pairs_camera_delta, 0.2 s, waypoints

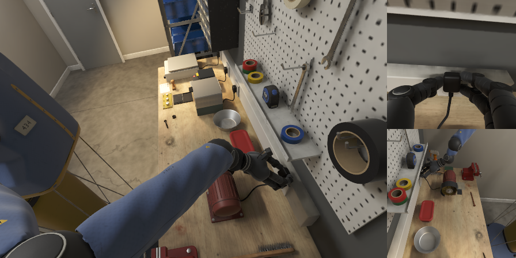R 338 166 750, 87 28 41, 11 70 -70, 31, tips 0 -26 176, 15 26 177, -15 27 178. Camera 885, -15 -68 -72

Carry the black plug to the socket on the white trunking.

position x=-3 y=+7 z=+6 rotation rx=+0.0 ry=-0.3 rz=+0.2 grip=-15 thumb thumb_x=+0 thumb_y=+8 thumb_z=-2 index index_x=+0 index_y=-7 index_z=-2 middle middle_x=+0 middle_y=-8 middle_z=-3
